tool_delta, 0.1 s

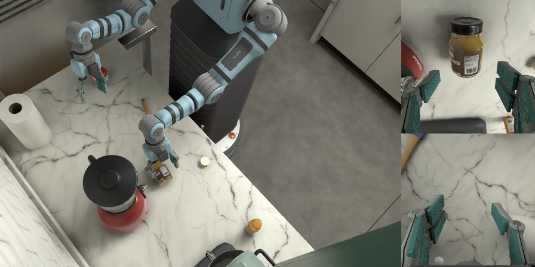R -271 1166 674, 8 93 -36, -66 -22 -71, 70. L -16 1271 438, 17 95 -26, 84 0 55, 82. Camera 1363, 8 91 41, 100 -9 0

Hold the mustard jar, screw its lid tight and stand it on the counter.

R500500500 L500500500500500500500
